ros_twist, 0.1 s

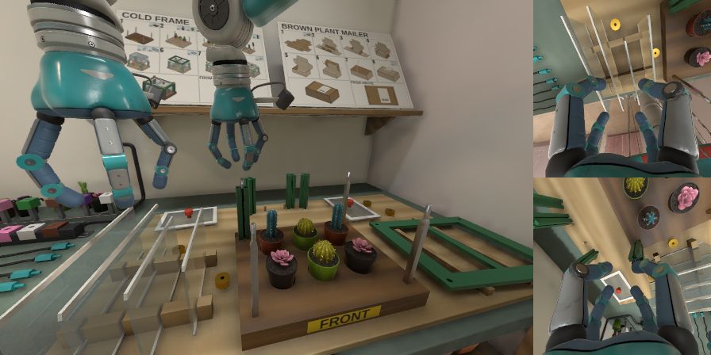R 512 -50 1042, 15 -8 -99, -25 96 -11, 40, tips 0 -26 123, 26 0 123, 0 27 123, -27 0 123. L 392 98 1040, 0 0 -100, 48 -88 0, 61, tips 0 38 123, 37 0 123, 0 -37 123, -37 0 123. Base. Camera 167 -21 1110, 93 -22 -29, -23 -97 0

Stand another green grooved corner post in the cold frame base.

right_twist: {linear: {x: 0.202, y: -0.082, z: -0.041}, angular: {x: 0.08, y: -0.09, z: 0.34}}
right_gripper: {position: 0.040}
right_thumb: {thumb_x: 0.000, thumb_y: 0.000, thumb_z: 0.000}
right_index: {index_x: 0.000, index_y: 0.000, index_z: 0.000}
right_middle: {middle_x: 0.000, middle_y: 0.000, middle_z: 0.000}
right_ring: {ring_x: 0.000, ring_y: 0.000, ring_z: 0.000}
left_twist: {linear: {x: 0.000, y: 0.000, z: 0.000}, angular: {x: 0.00, y: 0.00, z: 0.00}}
left_gripper: {position: 0.062}
left_thumb: {thumb_x: 0.000, thumb_y: 0.000, thumb_z: 0.000}
left_index: {index_x: 0.000, index_y: 0.000, index_z: 0.000}
left_middle: {middle_x: 0.000, middle_y: 0.000, middle_z: 0.000}
left_ring: {ring_x: 0.000, ring_y: 0.000, ring_z: 0.000}
cmd_vel: {linear: {x: 0.000, y: 0.000}, angular: {z: 0.00}}
